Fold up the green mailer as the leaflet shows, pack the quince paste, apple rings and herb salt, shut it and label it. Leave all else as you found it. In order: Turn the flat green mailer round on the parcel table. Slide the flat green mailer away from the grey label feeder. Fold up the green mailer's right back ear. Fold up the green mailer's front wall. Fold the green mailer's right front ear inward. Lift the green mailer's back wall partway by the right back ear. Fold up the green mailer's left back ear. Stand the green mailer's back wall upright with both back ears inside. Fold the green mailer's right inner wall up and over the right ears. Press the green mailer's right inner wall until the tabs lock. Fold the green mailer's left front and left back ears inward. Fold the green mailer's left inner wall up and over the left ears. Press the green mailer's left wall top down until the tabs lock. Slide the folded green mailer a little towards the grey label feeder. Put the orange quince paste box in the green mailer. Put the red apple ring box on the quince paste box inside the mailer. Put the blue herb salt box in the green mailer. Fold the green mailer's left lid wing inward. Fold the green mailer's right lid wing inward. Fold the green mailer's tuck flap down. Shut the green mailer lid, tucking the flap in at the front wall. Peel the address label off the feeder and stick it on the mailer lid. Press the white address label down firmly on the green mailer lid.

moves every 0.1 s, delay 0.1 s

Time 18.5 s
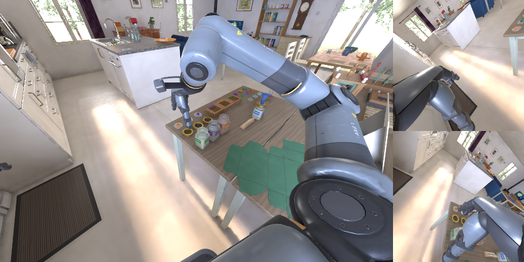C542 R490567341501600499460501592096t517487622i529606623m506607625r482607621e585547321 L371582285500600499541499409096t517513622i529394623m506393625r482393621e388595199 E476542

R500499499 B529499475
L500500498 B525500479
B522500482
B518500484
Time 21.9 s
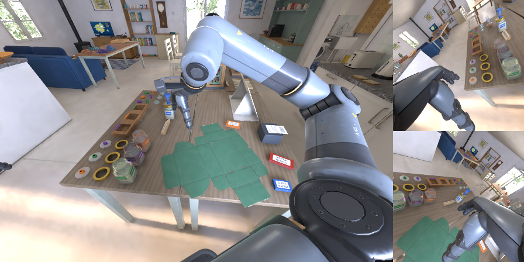C542 R490567341501600499460501592096t517487622i529606623m506607625r482607621e585547321 L371582285500600499541499409096t517513622i529394623m506393625r482393621e388595199 E476542

B505499424
B505499428
L500500499 B504500433
B504500438
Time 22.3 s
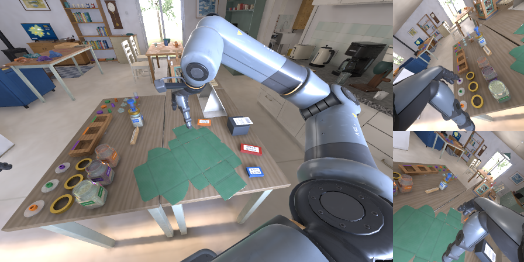C542 R490567341501600499460501592096t517487622i529606623m506607625r482607621e587547319 L371582285500600499541499409096t517513622i529394623m506393625r482393621e387595202 E476542

B503500444
B503500451
B503500459
R499499499 L499500498 B502500467
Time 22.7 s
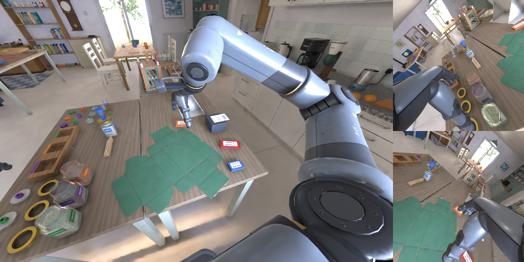C542 R490567341501600499460501592096t517487622i529606623m506607625r482607621e585547321 L371582285500600499541499409096t517513622i529394623m506393625r482393621e388595199 E476542

B501500476
B501500485
R499500499 L499499498
hold
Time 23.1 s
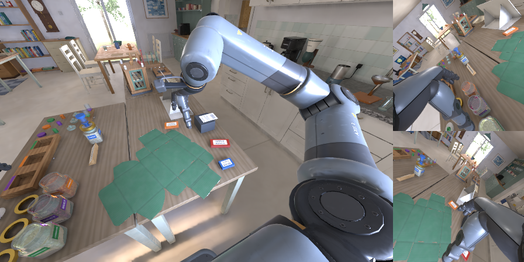C542 R490566341501600499460501592096t517487622i529606624m506607625r482607621e585547321 L371582285500600499541499409096t517513622i529394623m506393625r482393621e388596199 E476542

hold
hold
hold
L501500500
